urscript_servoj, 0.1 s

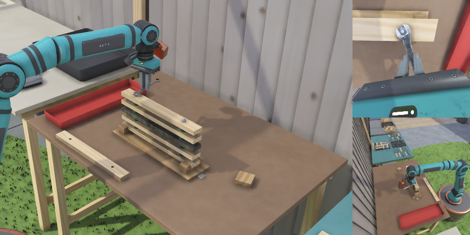R joints 20 14 78 0 88 -21, 757 -249 209, 0 0 -100, -2 100 0, 13. Camera -587 -1222 1052, 73 45 -51, 54 -84 3
servoj([0.3426, 0.2423, 1.3552, -0.0005, 1.5416, -0.3674])
rq_move(224)

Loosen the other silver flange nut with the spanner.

servoj([0.3369, 0.2524, 1.3410, 0.0030, 1.5507, -0.3613])
rq_move(240)
